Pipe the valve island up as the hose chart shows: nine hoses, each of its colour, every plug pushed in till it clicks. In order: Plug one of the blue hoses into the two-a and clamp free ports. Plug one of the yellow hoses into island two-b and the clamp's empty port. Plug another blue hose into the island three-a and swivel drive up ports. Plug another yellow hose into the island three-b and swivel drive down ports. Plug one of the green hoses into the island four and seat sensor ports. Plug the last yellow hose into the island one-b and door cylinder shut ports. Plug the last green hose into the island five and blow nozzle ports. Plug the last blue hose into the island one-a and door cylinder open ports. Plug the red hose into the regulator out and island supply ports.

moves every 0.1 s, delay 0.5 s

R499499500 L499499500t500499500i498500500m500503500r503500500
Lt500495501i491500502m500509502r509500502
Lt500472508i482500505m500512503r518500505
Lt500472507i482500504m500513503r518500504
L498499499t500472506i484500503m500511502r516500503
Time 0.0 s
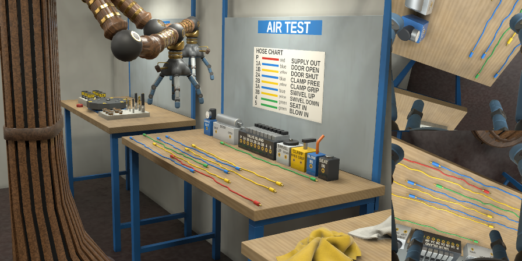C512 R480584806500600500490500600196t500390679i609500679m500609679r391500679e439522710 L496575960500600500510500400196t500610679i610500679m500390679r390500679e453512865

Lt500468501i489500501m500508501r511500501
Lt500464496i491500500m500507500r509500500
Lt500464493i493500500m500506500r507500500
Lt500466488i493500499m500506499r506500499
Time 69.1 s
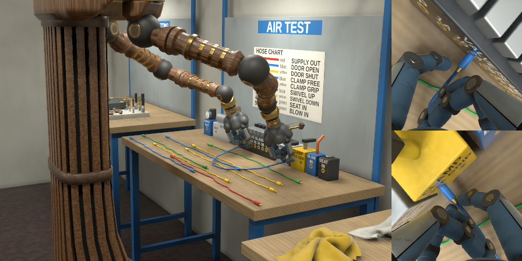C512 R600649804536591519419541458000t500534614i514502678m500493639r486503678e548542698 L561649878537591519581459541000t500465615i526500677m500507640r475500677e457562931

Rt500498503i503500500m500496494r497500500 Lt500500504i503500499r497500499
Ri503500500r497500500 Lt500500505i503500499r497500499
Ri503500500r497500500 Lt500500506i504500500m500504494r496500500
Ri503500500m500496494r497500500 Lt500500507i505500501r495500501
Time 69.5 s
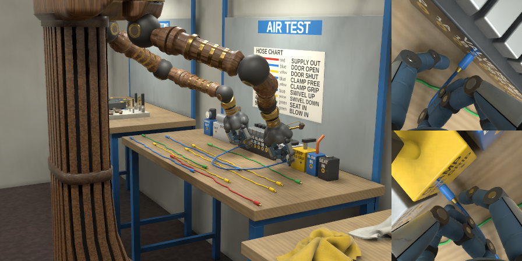C512 R600649804536591519419541458000t500535615i517501677m500493640r482500677e548542698 L561649879537591519581459541000t500466614i529500677m500507639r472500677e457562931

Rt500500507i507500500m500492489r493500500 L498498500i512500502m500508489r488500502
R498495500i507500499r493500499 L498495500i512500502r488500502
R496491499t500500507i507500499r493500499 L497491499t500501506i512500502m500508489r488500502
R494485497i508500500r491500500 L494485498500499500500t500501505i512500501r488500501
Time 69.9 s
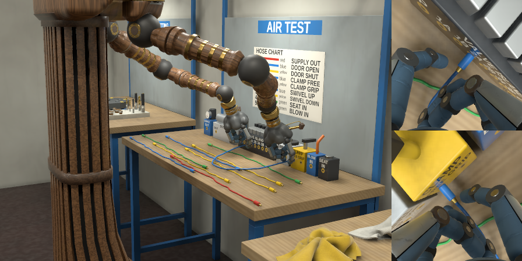C512 R600649804536591519419541458000t500534614i521500677m500493639r479500677e548542698 L561649879537591519581459541000t500465615i532500676m500507639r468500676e457562931

R492480495500502500500i510500501r490500501 L490480498500498500500i512500501r488500501
R489477491499505501500t500499505i511500502r489500502 L486478497499495501500t500501506i512500500r488500500
R485477487499508501500i511500502r488500502 L482479495499491502500i512500500r488500500
R483480483499511502500i512500502r488500502 L478481494499487502500t500500507m500508489r490500500
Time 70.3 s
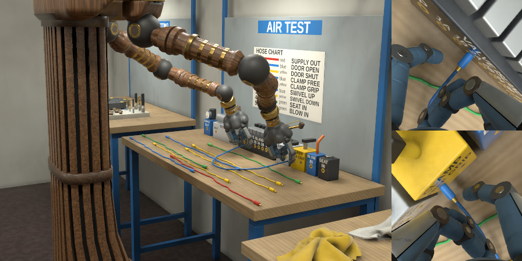C512 R600648804536591519419541458000t500535615i527500677m500492639r473500676e548542698 L561648878537591519581459541000t500465615i544500678m500507640r457500678e457562931

R482483479499514503500t500500506i511500501r488500501 L474484494498485502500r494500500
R482487476499517503500i511500501r488500501 L472487495498483502500
R482490475499517502500t500500507i511500500r488500500 L472489497499482503500
R483493473499517503500i511500500r488500500 L471493500498482503500t500501507i501500500
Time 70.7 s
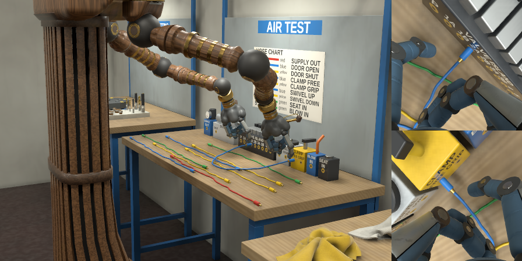C512 R596639800536592517416540462000t500534615i538500678m500493639r461500678e548538694 L556639877535592520579460546000t500465615i558500679m500507639r443500679e456559933

R486497470499518503500i511500500r490500500 L470497501498482502500e492510499
R488500469500518503500i508500500 L469500503498482502500
R490502468500517503500t500499505 L469503505498482502500m500507490
R490503467500517503500 L469504506497482502500e485512501
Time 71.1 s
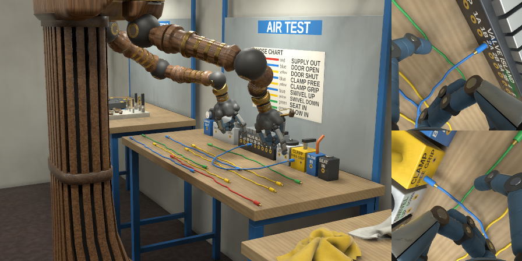C512 R588633790536593508409537482000t500535615i551500679m500492639r447500679e544536687 L545632875528593525567463565000t500465615i564500679m500507638r436500679e454561933

R490504467500518503500 L469504507497482502500e489498508
R490503467500518503500t500500506 L469504507498482502500e493486513
R490503467500517503500 L469504507498482502500e495481514
R490503467500517503500t500500507 L469504506497482502500e494480515
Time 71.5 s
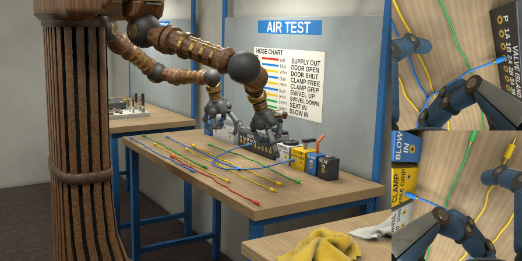C512 R583632777533594500406533507000t500535615i563500679m500493639r436500679e538538680 L532631876518594527548467581000t500465615i564500679m500508639r436500679e449566933

R490503467500517503500 L469504506497482502500e492482515
R491504469500517503500 L471505506497482501500e487493510
R492505471500517503500 L474507506496482501500e485498508
R493507475501517503500 L478510505496482501500e488498506
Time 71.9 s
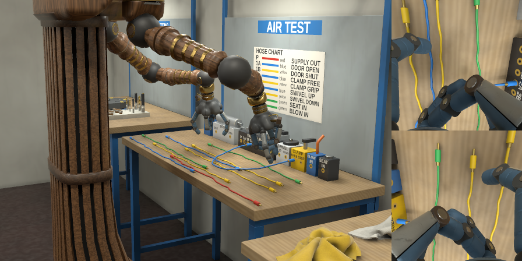C512 R578633762528596493410529532000t500535615i564500679m500492639r436500679e530541671 L519633879509596528525471592000t500465614i564500679m500508638r436500679e443566937

R493510479501518502500 L481512505497482501500e487504503
R494513482501518502500 L484513504497482500500
R495515485501516502500 L485514503497483500500
R496513487501515502500 L487513504498485500500
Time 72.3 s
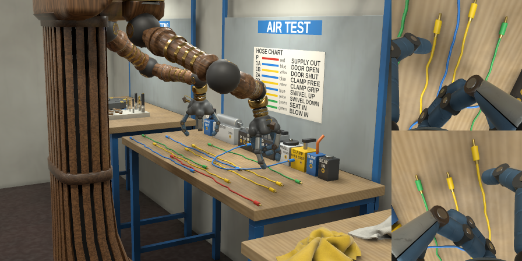C512 R574636747521597487420524555000t500535615i564500679m500492638r435500679e521544663 L506635882501597525499475597000t500465615i564500679m500508638r436500679e438560943

R497511489501513501500 L489511503498487500500
R497508493501509501500 L492507502498490499500
R498504495500506500500 L494504501499494499500
R498501498 L496502501
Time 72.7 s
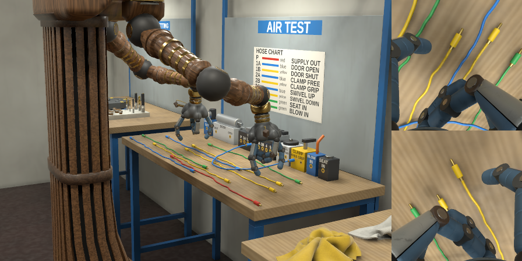C512 R571641738513598485437520575000t500535615i564500679m500492638r435500679e513550659 L498641884495598519472480594000t500465614i564500679m500508637r436500679e431563945

Rm500493490 L498501501500499500500
hold
hold
R500503501501501500500t500499503m500499499 L498504501500501500500t500500501m500501498
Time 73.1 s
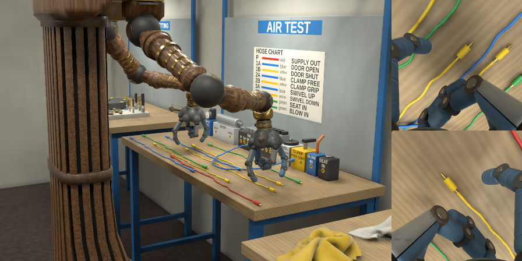C512 R570646734509598485450517585000t500535614i564500679m500492638r435500679e508555659 L494645884492599515456483588000t500465615i564500679m500508638r436500679e423569944

R500508501 L498509502500502500500t500501503m500501498
R500510501500502500500t500499502 L498511502m500501499
R500509501500502500500t500500501 L498510502500501500500t500501503
R500505501t500500501 L498506502t500500501
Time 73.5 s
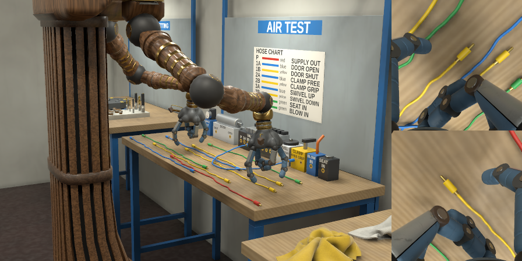C512 R570646733509598484452518586000t500535615i564500679m500492638r435500679e508555659 L494646885492599515454483587000t500465614i564500679m500508638r436500679e422569944

hold
Rt500500503 Lt500500501
Rm500499499
Lt500500503i498500500m500501500r502500500
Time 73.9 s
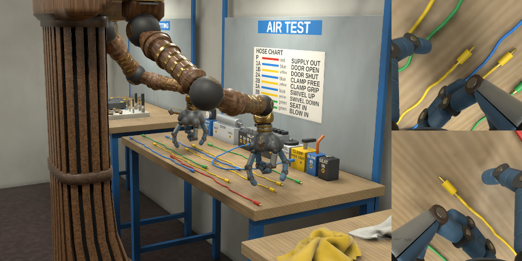C512 R571650734508599485454517587000t500535614i564500679m500493639r435500679e508557659 L493650885492598515456483588000t500465614i564500679m500507639r436500679e421570943

Rt500499502 Li499500500m500501498r501500500
Lm500501498
Rt500500501 Lt500501502i498500500m500501499r502500500
Lt500501502m500501499
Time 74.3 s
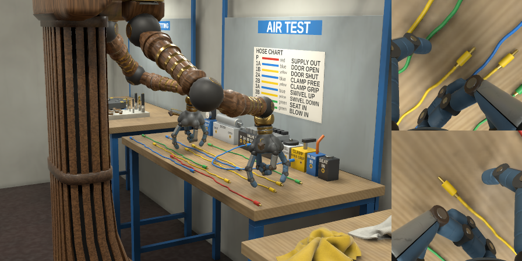C512 R571651734508599485454517587000t500535614i564500679m500493640r435500679e508558660 L493651886492598516456483588000t500465614i564500679m500507640r436500679e421570943

Rt500500502 Lt500500501i498500500m500501498r502500500
Rt500499503 Li498500500r502500500
Rt500500503 Lt500500503i498500500m500501499r502500500
Rt500500501 Li498500500r502500500
Li498500500r502500500
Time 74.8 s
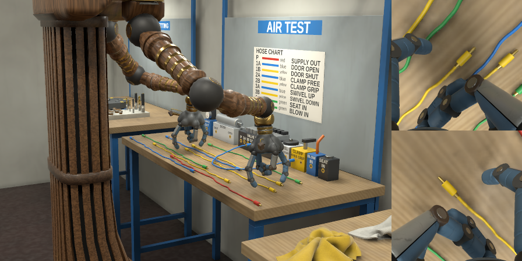C512 R571651734508599485454517587000t500535614i564500679m500493641r435500679e508558660 L493651886492598516456483588000t500465614i563500679m500507640r437500679e421570943

Rt500500501 Lt500501502i498500500r502500500
Li498500500r502500500
Rt500500503 Lt500500501i498500500r502500500
Rt500499503i498500500m500499500r502500500 Li498500500r502500500
Ri499500500m500499498r501500500 Lt500500502
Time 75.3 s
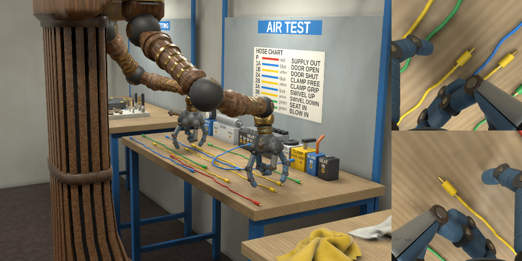C512 R571651734508599485454517587000t500535614i564500679m500493640r435500679e508558660 L493651886492598516456483588000t500465615i561500679m500506641r439500679e421570943

Rt500500501m500499498 Lt500501503i498500500r502500500
Ri498500500r502500500 Li498500500r502500500
Rt500500501 Lt500500501
Ri498500500r502500500 Li498500500r502500500
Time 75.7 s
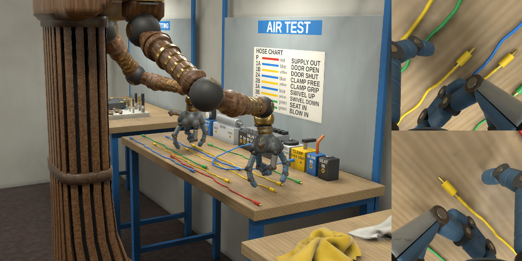C512 R571651734508599485454517587000t500535614i564500679m500494641r435500679e508558660 L493651886492598516456483588000t500465615i559500679m500506641r441500679e421570943

Rt500499503i498500500r502500500 Li498500500r502500500
Ri498500500r502500500 Lt500501503i498500500r502500500
Ri498500500r502500500 Li498500500r502500500
Rt500500501i498500500r502500500 Li498500500r502500500
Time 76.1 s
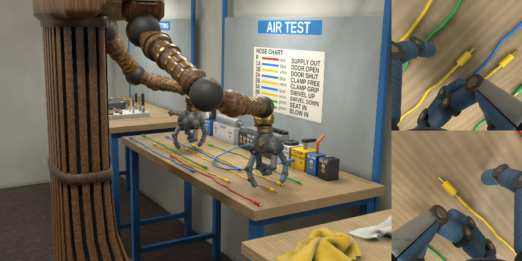C512 R571651734508599485454517587000t500535614i563500679m500494640r437500679e508558660 L493651886492598516456483588000t500466615i556500679m500506641r444500679e421570943

Ri498500500r502500500 Li498500500r502500500
Rt500500501i498500500r502500500 Lt500501501i498500500m500501499r502500500
Ri498500500r502500500 Li498500500r502500500
Rt500500508i488500498m500494492r512500498 L499500500t500501504i488500497m500506491r512500497
R499500500 L498504501t500500505
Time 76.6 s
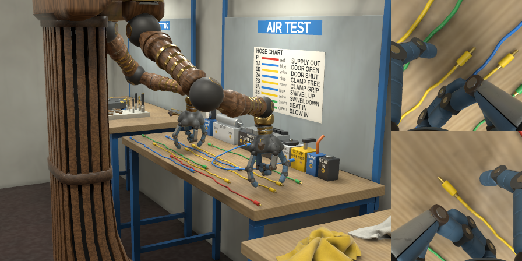C512 R571651734508599485454517587000t500535614i560500679m500494640r439500679e508558660 L493651886492598516456483588000t500466615i554500679m500506641r446500679e421570943

R499502500t500499507i488500497m500494491r512500497 L498508502t500500505i489500497m500506491r511500497
R499504500i489500497r511500497 L498510502t500500505i489500496m500506491r511500496
R499505500i489500496r511500496 L498509501t500500506i489500496r511500496
R499506499t500499504i489500496m500494491r511500496 L498509502t500500507i489500496r511500496
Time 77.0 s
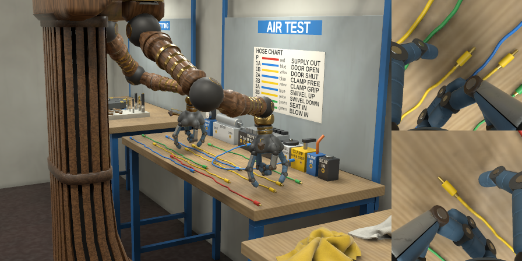C512 R571651734508599485454517587000t500535614i558500679m500494641r441500679e508558660 L493651886492598516456483588000t500466615i552500679m500506642r448500679e421570943

R500507499i489500496r511500496 L498509502i489500495r511500495
R500508499i489500495r511500495 L498510502t500501504i490500495r510500495
R499509499i490500495r510500495 L498510502t500501503i490500494m500506491r510500494
R499509498t500499506i490500495r510500495 L498508502i490500494r510500494
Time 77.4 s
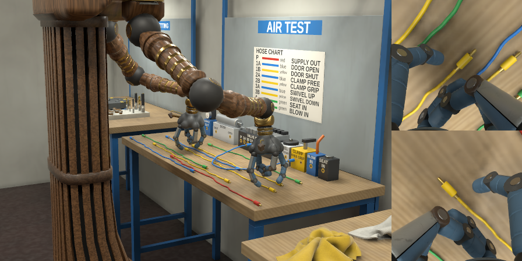C512 R571652734508599485454517587000t500535615i544500676m500494641r455500676e508559660 L493654886492598515456483588000t500466615i539500675m500507639r462500675e420571943

R500509499i490500494m500494491r510500494 L498508502i490500494r510500494
R500508500t500500507i490500494r510500494 L498507501t500501505i491500493r509500493
R500506500i491500494r509500494 L498505501t500500506i491500493r509499493
R499505499i491500494r509500494 Lt500500507i491499493r509499493
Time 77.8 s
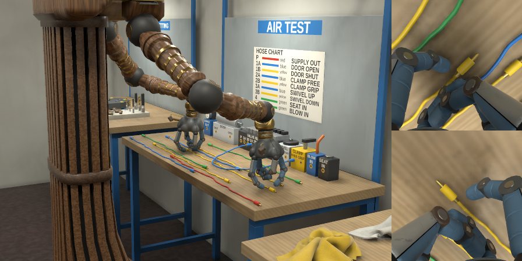C512 R571656733508599485454517587000t500535615i531500671m500493640r469500671e507560661 L493658887492598516456483588000t500465615i525500669m500507639r475500669e420572942

R499504499t500499504i491500493m500494492r509501493 Li492499493r508499493
Ri492500493m500494492r508501493 Li492499493
Ri492500493r508501493 Lt500501504m500506492r508499493
Ri492500493r508501493 L498500500
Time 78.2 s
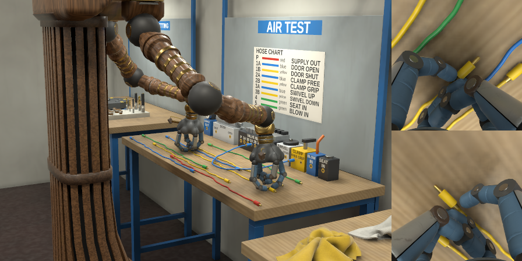C512 R572660732508599485454517587000t500535615i518500664m500493639r481500664e507562662 L493661887492598515456483588000t500466615i512500661m500507639r488500661e419573942

Rt500499505 L498497500
R499498500t500499506 L498494500
R499495500m500494492 L499491500t500501505
R499492501t500499507 L499488500
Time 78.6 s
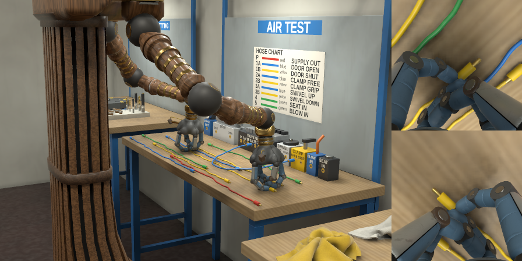C512 R572661732508599485454517587000t500535615i511500658m500494640r488500658e507562662 L493661887493599516456483588000t500465615i511500659m500506640r488500659e419573942

R498490501 L499484500
R498487500 L499481501
R499484500 L499481501
R499481500 L499488500
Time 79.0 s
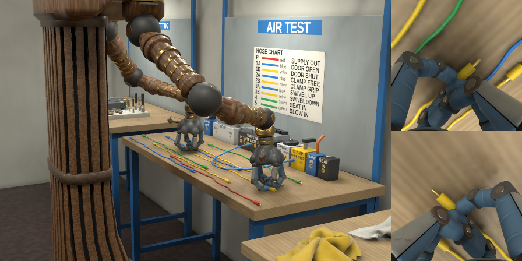C512 R572662732508599485454517587000t500535615i511500657m500493639r489500657e507562662 L492660887492598516456483588000t500465615i511499658m500507639r488499658e419573942

R499480500
R499486500
R499495500
hold
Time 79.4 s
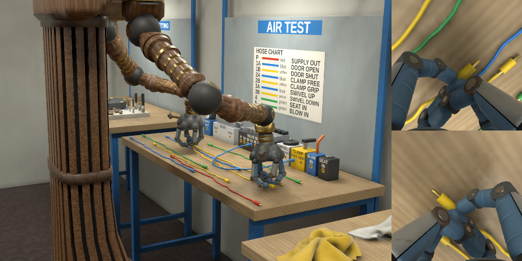C512 R572658732508599485454517587000t500535616i511500657m500493640r489500657e507561661 L492653887492598516456483588000t500466615i511499658m500507640r488499658e419571943

hold
R501497502500498500500 L501497501500502500500
R503494505500496500500 L505493501500505501500
R506489509500493499500 L511489501500508502500
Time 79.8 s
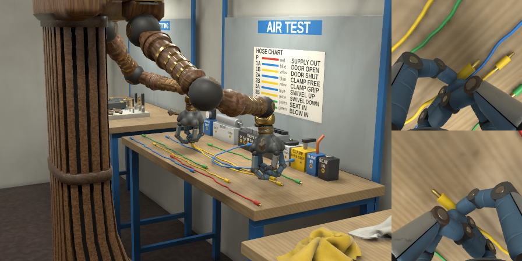C512 R572650732508599485454517587000t500535615i511501657m500493640r489501657e507557659 L493650887492598516456483588000t500466615i511499658m500507640r488499658e419570944

R510485513500489499500 L517485501500511502500
R513481516501486499500 L521481502499514502500
R514479518501484499500 L524479502499516503500
R514478518501483499500 L525478502499517503500
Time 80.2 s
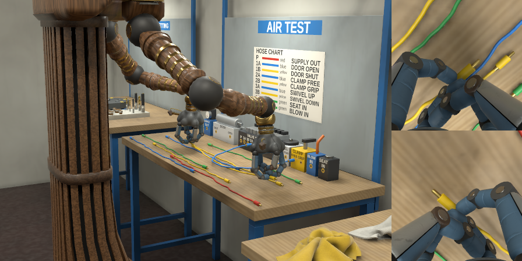C512 R572650732508599485453517587000t500535615i511501657m500493640r489501657e508557659 L493650887492598516457483589000t500466615i511499658m500507639r488499658e420569944

R515479519501482498500 L525478500500517503500
R514481520501483498500 L526481498500517503500
R512483523501483499500 L526484496500517503500
R510488526501483499500 L527489492500516503500e535482490
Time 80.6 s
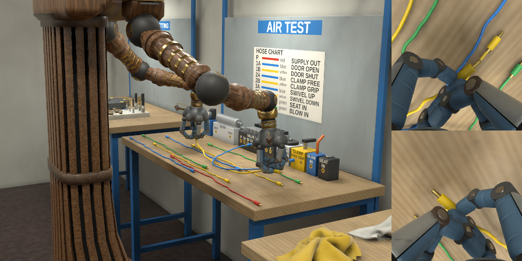C512 R577644738512599487440517578000t500535615i511501657m500493640r489501657e513553661 L500644888492598517473482595000t500466615i511499658m500507640r488499658e429564945

R508493529501483499500 L529494487501516503500
R506496531502484499500 L530498484501517502500
R505499533502484499500 L530500482501517502500
R504500534502483498500 L530500482502517502500
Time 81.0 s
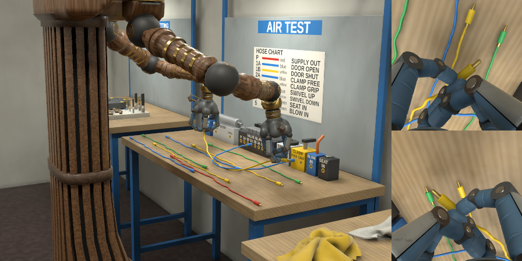C512 R584636746516598492422518560000t500535615i511501657m500493640r489501657e521545663 L512635887491598519500481598000t500465615i511499658m500507639r488499658e442555944

R504500534502483498500e518497521 L530500482502517502500
R504501533501483499500 L529502482501516502500
R504503531501483499500 L528503483501516502500
R503506526502484499500 L524506486502517502500
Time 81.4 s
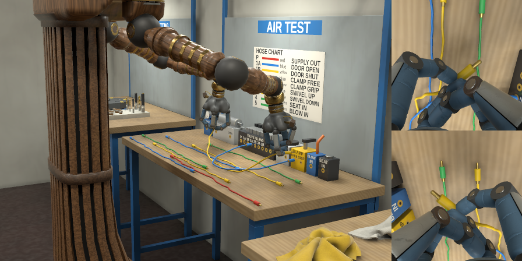C512 R589633759518598498409518538000t500535615i511501657m500493640r489501657e528542669 L525632882491597522526481595000t500466615i511499658m500507640r488499658e457548938

R502510519502484499500 L519509489502517501500
R501514513502483499500 L513514492502517501500
R501517510502483500500 L509518495503517501500e512501485
R502519509502483500500 L507520496503517501500e511501486
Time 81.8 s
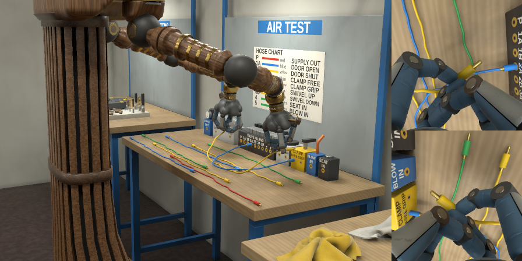C512 R592633774520598504403519514000t500535615i511500657m500493639r489500657e536541678 L539633874492596527550481584000t500465615i511499658m500507639r488499658e472545927

R502519508502484500500 L507520496502516501500e509503487
R501517506502486499500 L506518497502515500500e507504489
R501514505502488499500 L505515498502513500500
R500509504501491500500 L503510499501509500500
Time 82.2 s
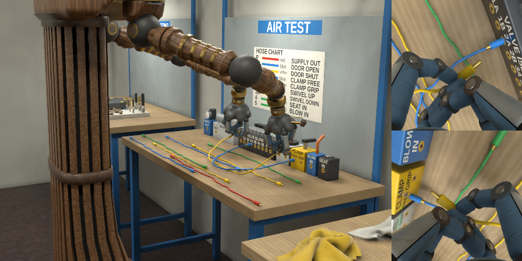C512 R594638783518598511403520489000t500535615i511500657m500493640r489500657e540542683 L549637868496595531571481568000t500466615i511499658m500507640r488499658e480544918

R499505503501495500500 L501506499500505500500
L499503500
R498500500500499499500 L498500500500501500500
hold
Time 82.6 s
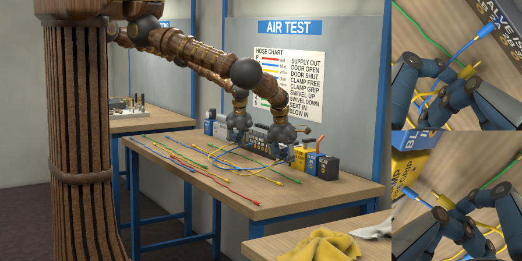C512 R595647787515597518408520466000t500535615i511500657m500493639r489500657e541544685 L553646867502593536586480548000t500466615i511499658m500507639r488499658e484544913

R499499500500500500500
L499499501
hold
R499498501t500499505m500496494 Lt500501504m500504494
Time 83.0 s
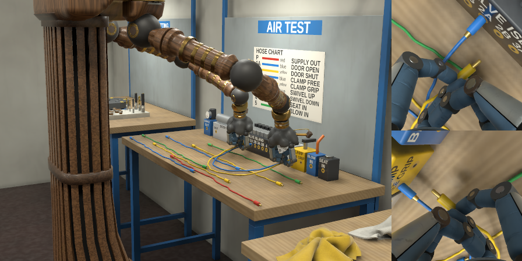C512 R595650788513597520412520458000t500535615i511501657m500493640r489500657e541545686 L554650866505593536590480539000t500466615i511499658m500507639r488499658e485545912

R501499503t500499506i495500496r506500496 L502501502t500501505i494500496r506500496
R505501504499500501500 L505503505499499501500
R509504506498500503500t500499503 L508505507499499502500t500500507
R511505508498500503500t500498502 L511506510499499503500t500500506
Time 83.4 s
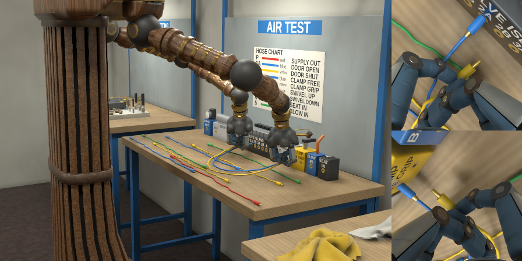C512 R595650788513597520412521457000t500535615i511501657m500493640r489500657e541545686 L554650866505593536590480539000t500466615i511499658m500507640r488499658e485545912

R511505509498500503500 L512506510498499503500t500501503m500504494
R511503508499500502500 L512504509498499502500
R508500506 L508502506
R505499504500500500500 L505500505
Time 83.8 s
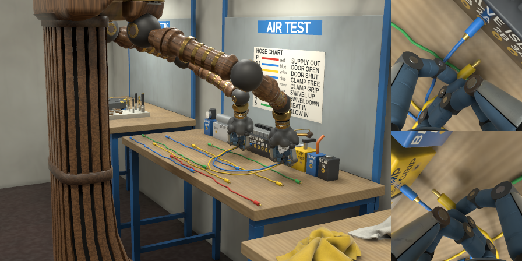C512 R597651789512597520412520457000t500535615i511501657m500494640r489500657e542545688 L556651867504593536590481539000t500466615i511499658m500507639r488499658e485545911

R504499503 L504499504
R504498503500500498500 L504499503
R504497502502500496500 L503498502502501496500
R503497502503501494500 L503496501503502494500
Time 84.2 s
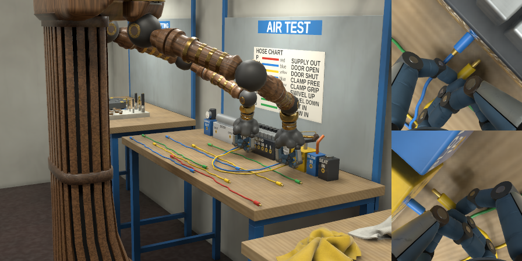C512 R602654792507598517411514457000t500534614i511501657m500493639r489500657e546546696 L561654871499594534590487541000t500466615i511499658m500507639r488499658e487547908

R503497502502501495500e500500500 L503496502502502495500
R504497503501500497500m500496494 L504497503501501497500
R505497504501500498500t500500504 L505498504
R505498503 L505499504501500499500
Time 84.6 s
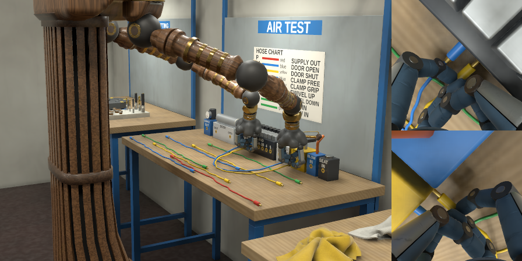C512 R605654793508598517411515457000t500533614i511501657m500493640r488501657e547547698 L564654873499594534590487541000t500466614i511499658m500507639r488499658e487547907

Rt500500505 L503498503
R501498501i497498497r504498497 L500498501501500499500t500501504
R499497500t500500506 L498498501t500500505i496502497e501498499
R498498499 L497499501500501499500e501497500
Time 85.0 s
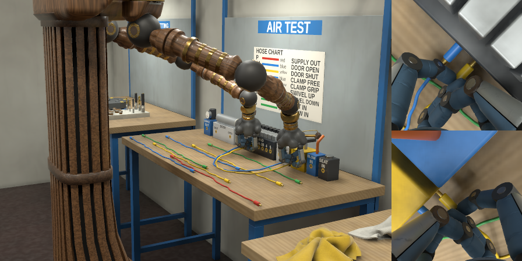C512 R606653794514597520412521458000t500534614i512503657m500493640r488503657e546547696 L565653873506593536590479539000t500466615i511497659m500507640r488497659e487546908

L497499500500501499500t500500506r504501497
R498498500t500499503m500496494 Lt500500507m500504494
hold
hold
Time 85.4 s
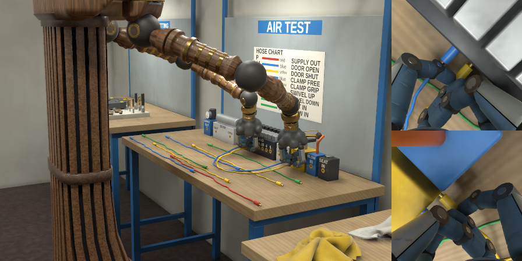C512 R607653794514597521412522458000t500534615i512504657m500493639r488504658e546547697 L566653873507592538590478538000t500466614i511496659m500507639r488496659e487546907

hold
Rt500499504
Rt500500505 Lt500502503i506500504m500504494r496500501
Lt500502504i506502504r494502504
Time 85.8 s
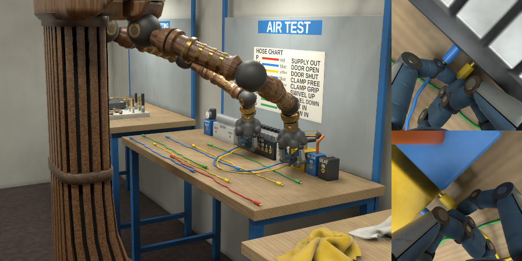C512 R607653794515597521412522458000t500535615i512503657m500493639r488503658e546547696 L566653873508592538590477537000t500465615i512497659m500507640r488498659e487545908

Lt500501505i506504504r494503504
L499499501i498503501r499502502
Lt500500507i497503500r502500501
Lt500501506i497501500
Lt500502503i497499500m500504494r501499501
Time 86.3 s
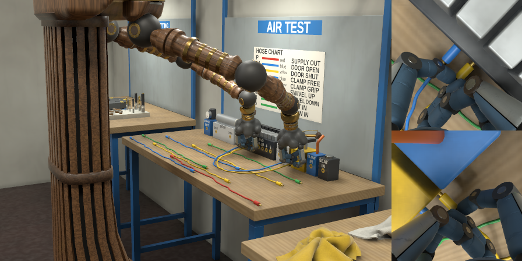C512 R607653794515597521412522458000t500535615i512503657m500493639r488502658e546547696 L566653873508592538590477537000t500465615i514497660m500507639r486498659e487545908

Li497497500m500504494r501499501
Li497496500r502499500
Lt500501504i497496500r503500500
Lr503500500
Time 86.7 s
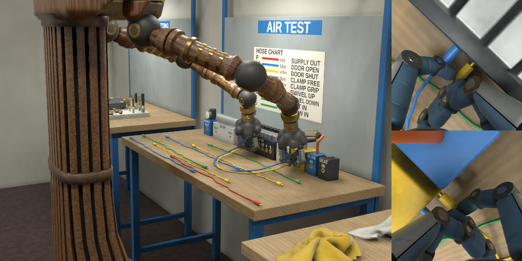C512 R607653794515597521412522458000t500535615i512503657m500493640r488502658e546547696 L566653873508592538590477537000t500465615i514501662m500506640r484500663e487545908

Lt500500505i498500501m500504494r502501501
Lt500500506i500503501r500501501
Rt500499503i505500503r495500503
Ri506498504r494498504
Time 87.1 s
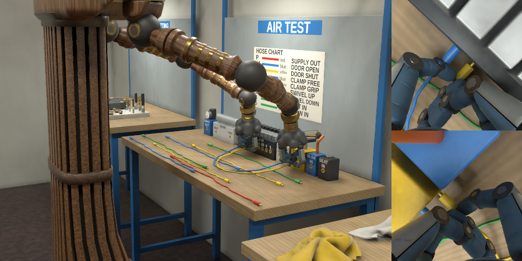C512 R607653794515597521412522458000t500535615i512503657m500493639r488502658e546547696 L566653873508592538590477537000t500466614i513498663m500507639r484499664e487545908

Ri506496504r494496504
Ri499498501r500498501 Lt500502503i505503503m500504494r495500503
Rt500499504i497499500r503500500 Li506505504m500504494r493500504
Rt500499505i497501500r503501500 Li506505504
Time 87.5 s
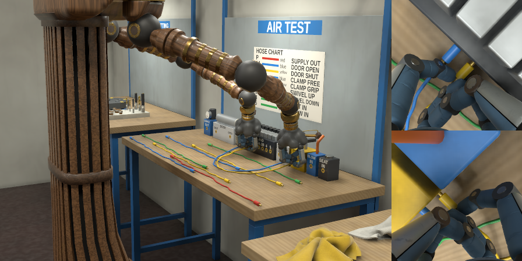C512 R607653794515597521412522458000t500535615i512503657m500493640r488502658e546547696 L566653873508592538590477537000t500465615i512497664m500507639r485499665e487545908

Rt500500506i497500500r503500500 Lt500501504i506505504r498500502
Ri497500500r503500500
Rt500500507i497500500r503500500 Lt500500505i505502503r501500501
Ri497500500r503500500 Lt500500506i504500503m500504494r500500501
